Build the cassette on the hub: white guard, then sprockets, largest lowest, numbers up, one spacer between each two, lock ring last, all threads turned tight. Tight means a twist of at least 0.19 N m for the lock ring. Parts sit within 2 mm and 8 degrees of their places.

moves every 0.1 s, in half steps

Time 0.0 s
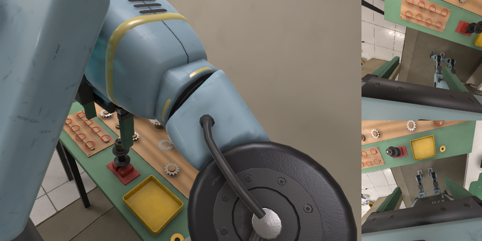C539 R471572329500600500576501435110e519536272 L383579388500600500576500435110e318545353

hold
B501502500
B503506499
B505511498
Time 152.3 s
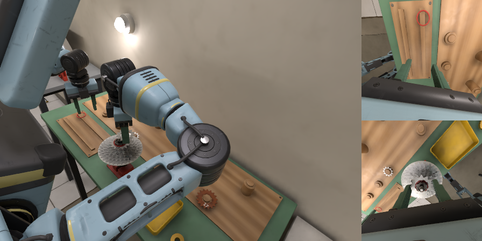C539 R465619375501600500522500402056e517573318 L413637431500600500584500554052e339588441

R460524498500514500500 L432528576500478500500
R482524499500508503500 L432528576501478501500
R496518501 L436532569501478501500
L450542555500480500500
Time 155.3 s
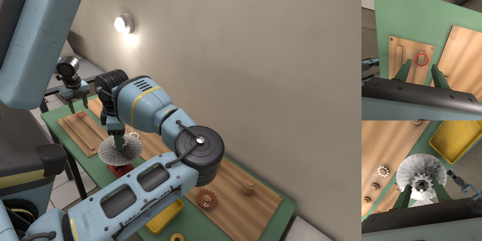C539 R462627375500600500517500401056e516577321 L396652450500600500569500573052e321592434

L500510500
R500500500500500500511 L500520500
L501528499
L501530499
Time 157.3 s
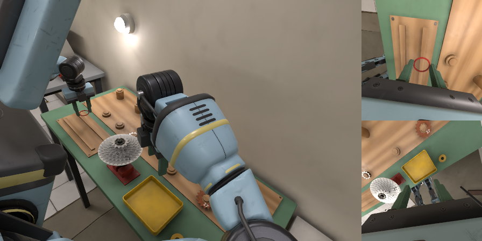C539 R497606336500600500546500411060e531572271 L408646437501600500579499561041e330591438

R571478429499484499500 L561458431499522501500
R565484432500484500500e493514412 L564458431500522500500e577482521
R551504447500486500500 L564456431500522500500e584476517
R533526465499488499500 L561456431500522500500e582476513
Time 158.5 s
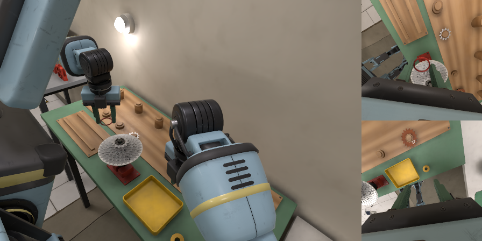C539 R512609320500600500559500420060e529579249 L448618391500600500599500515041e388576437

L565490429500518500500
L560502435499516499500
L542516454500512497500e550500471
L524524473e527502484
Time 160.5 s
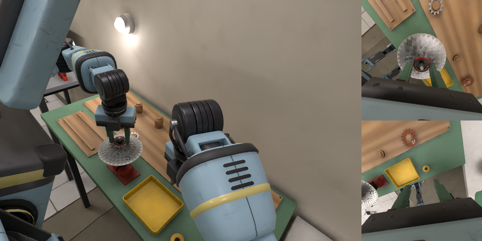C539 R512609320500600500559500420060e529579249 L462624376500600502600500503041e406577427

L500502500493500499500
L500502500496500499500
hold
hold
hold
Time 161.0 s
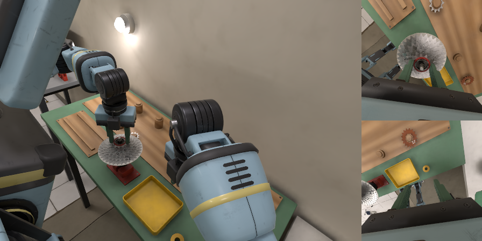C539 R512609320500600500559500420060e529579249 L462625376500600499600500503041e405578428

L500500500
L500498500
hold
hold
L500500500500500500511
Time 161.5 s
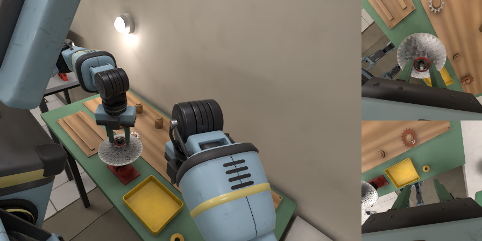C539 R512609320500600500559500420060e529579249 L462624376501600499600500503044e405578428

hold
hold
hold
R500500503500500500503
R492500514
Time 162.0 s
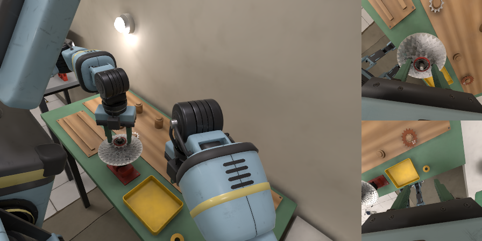C539 R512609321500600500559500419063e529579249 L462624376501600500600500503052e405578428

R484502531500498500500 L500498500
R471502556500496500500 L500488500
R459502580500496500500 L497476503
R451502594500496500500e508482610 L483464514500504500500
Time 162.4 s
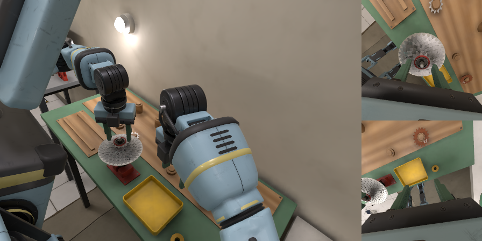C539 R505610335500600500561500421063e532577263 L461621376500600500600500502052e405576428

R449504599500494500500e499482613 L468458527500508500500
R449506596500494500500e492484606 L447462543500514500500
R451514594500496500500e485494605 L430470555500520500500
R451524594500496500500e479500602 L422476561500522500500
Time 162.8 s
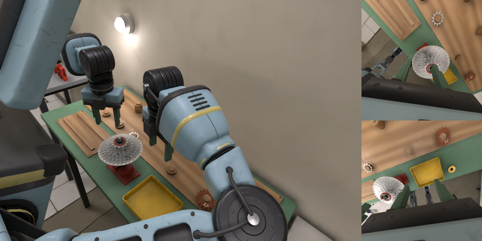C539 R495612356500600499564500423063e531574287 L449613386501600499600499490052e393574434

R451538591500496500500e476508594 L419480564501522501508
R454544589503496500500e470514588 L422478564501522501500e406498529
R455546587503496500500e468518585 L422478564500522503500e396482519
R455546587501496501500e461518584 L422478564501522501500e394486509
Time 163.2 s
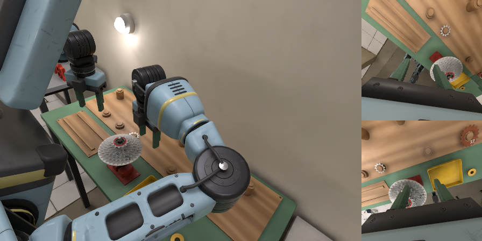C539 R485621375500600499567500425063e524576307 L432608401500600500596500474060e371573441

R456548588500494500500 L421478562500522500500e395504508
R455548590 L421478562500522500500e402510500
R455548587501496499500 L422480564501522501500e404506493
R455548587503496500500 L425482561501522501500e404496485
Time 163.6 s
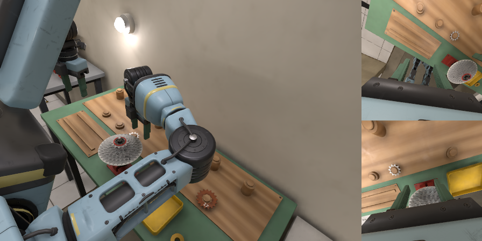C539 R475632395500600499569499428063e513581326 L414604415501600500591499458060e349574441

R456548588503496500500 L429486556501520501500
R455550587501496501500 L446506545501518501500
R459552583500496500500 L462528530501516501500
R470556566501496499500 L483534514501512501500
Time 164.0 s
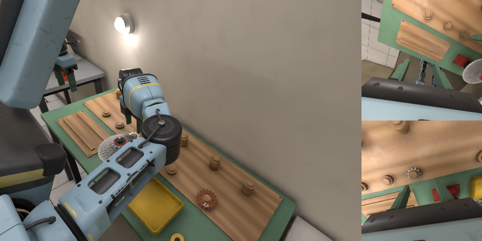C539 R466643413500600499571499430063e497587341 L404606423500600500584500446060e334577438

R481558543503496500500 L496528504500506500500
R492552520 L501516499
R500536506
R501516501
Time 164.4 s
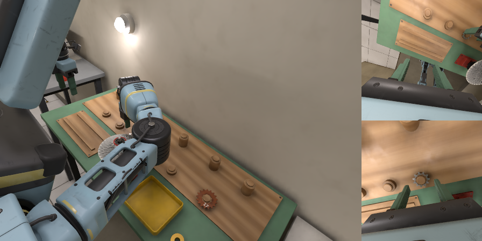C539 R464652417500600500572500431063e491592345 L404609423500600500583500445060e332579438

R503506500500498500500
hold
hold
R499510501
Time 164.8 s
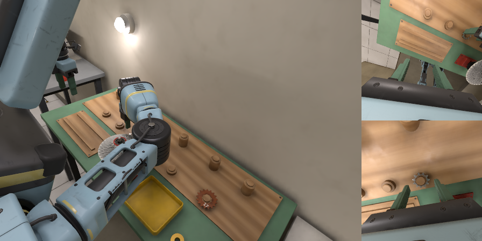C539 R464653417500600500573500431063e491593345 L404609423500600500583500445060e332579438

R499520501
R500528503
R500528503
R499524501
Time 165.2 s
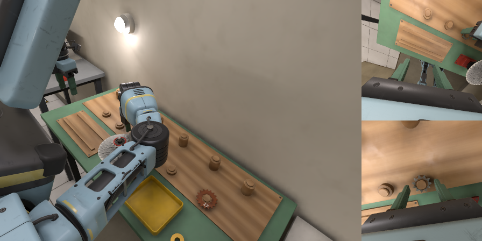C539 R464659417500600500573500431063e490596345 L404609423500600500583500445060e332579438

R500516500
hold
hold
R500500500500500500491
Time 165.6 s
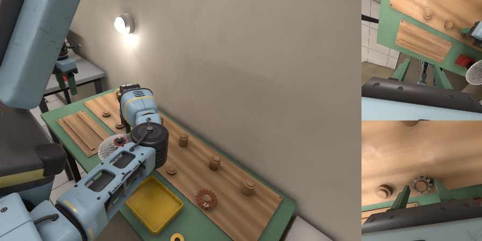C539 R464660417500600500573500431062e490597345 L404609423500600500583500445060e332579438

hold
hold
hold
R500500500500500500481
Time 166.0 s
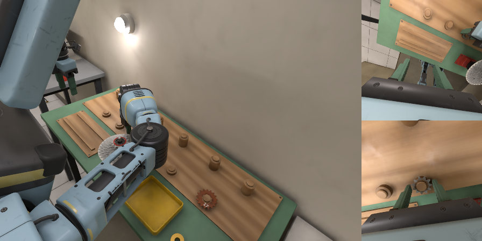C539 R464660417500600500573500431048e490597345 L404609423500600500583500445060e332579438

hold
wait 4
R500498500
R500490500
R501480499
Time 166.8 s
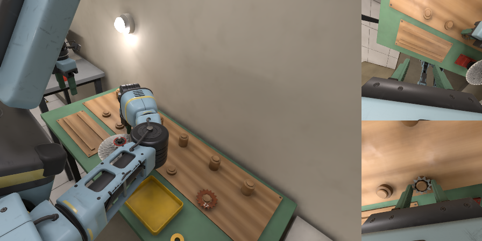C539 R464659417500600500573500432048e490596345 L404609423500600500583500445060e332579438

R500460489500496500500
R498440476500490500500
R498424462500482500500
R498416451500476500500
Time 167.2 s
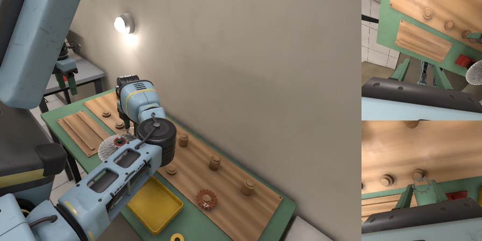C539 R464647413500600500578500437048e495590342 L404609423500600500583500445060e332579438

R498414445499474501500
R498412442497474500500
R496414441497472500500
R496418438497472500500
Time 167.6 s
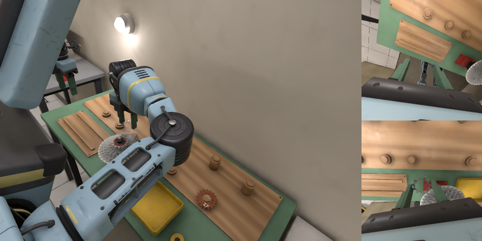C539 R463628400500600500589500454048e504580335 L404609423500600500583500445060e332579438

R497436431500470500500
R497458425500468500500
R497482419497468500500
R497500419497470500500
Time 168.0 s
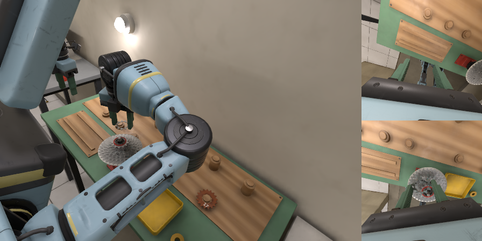C539 R462618384500600501597500476048e512575327 L404609423500600500583500445060e332579438

R497516439497478500500
R498524462499486501500
R498524484499492501500
R500518497
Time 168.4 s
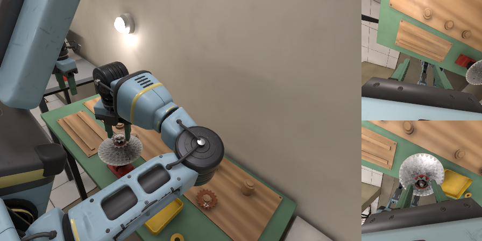C539 R462622375500600500599500488048e516578322 L404609423500600500583500445060e332579438

hold
hold
hold
R500504500
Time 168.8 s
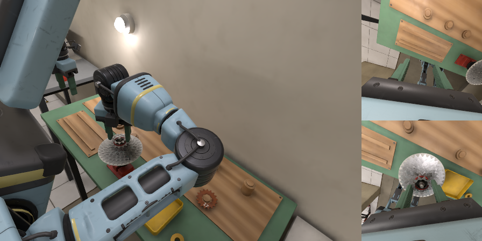C539 R461623375500600500599500488048e516579322 L404609423500600500583500445060e332579438

R500508500
R499510501
R499512501500502500500
R499512501
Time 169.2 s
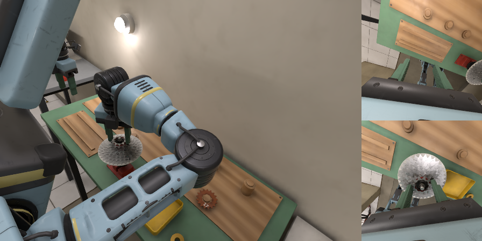C539 R461626375500600500599500487048e516580322 L404609423500600500583500445060e332579438

R500508500
R501504499
hold
R504504499
R504504501
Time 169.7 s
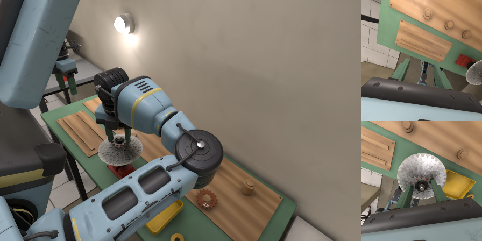C539 R461626375500600500599500487048e516581322 L404609423500600500583500445060e332579438

hold
R500504503
hold
R500504500
hold
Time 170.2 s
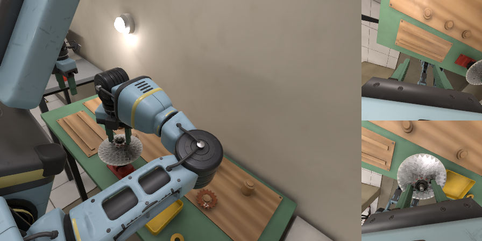C539 R462626375500600500599500487048e516581322 L404609423500600500583500445060e332579438

hold
hold
R500502500
hold
R500502497
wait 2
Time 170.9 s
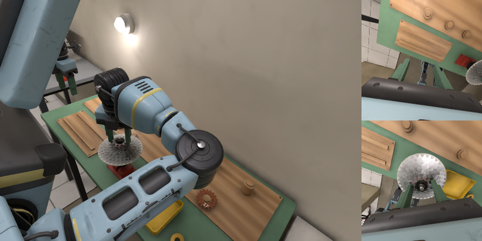C539 R461626375500600500599500487048e516581322 L404609423500600500583500445060e332579438

hold
R500502500
hold
hold
R500500500
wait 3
R500500500500500500511
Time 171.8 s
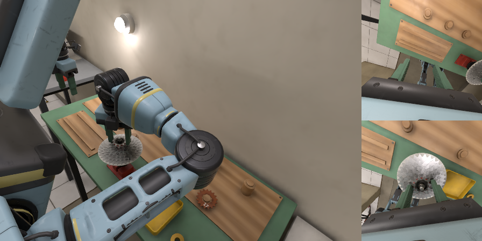C539 R461626375500600500599500487048e516581322 L404609423500600500583500445060e332579438

hold
hold
hold
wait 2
R500496500
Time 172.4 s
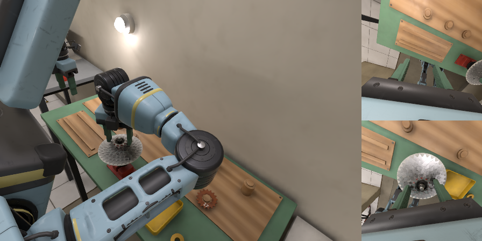C539 R461626375500600500599500487059e516581322 L404609423500600500583500445060e332579438

R500486500
R506474494500502500500
R518462478500506500500
R535460461500510500500
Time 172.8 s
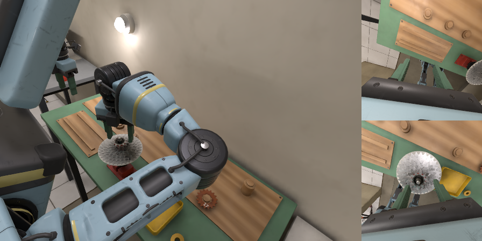C539 R464619372500600500599500484059e517578320 L404609423500600500583500445060e332579438

R554470441500518500500
R565480427500522500500e545482413
R571484421500524500500e545468393
R571488418500524500495e539478388
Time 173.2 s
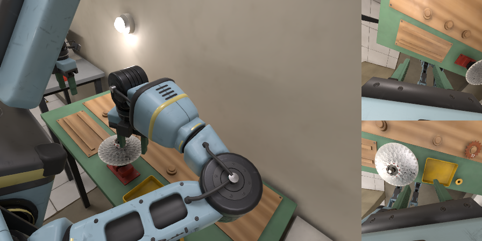C539 R478615356500600501595500468056e527573301 L404609423500600500583500445060e332579438

R568496421499524501500e533500390
R568508424497522500500
R565532429499520499500
R561550434500518500500
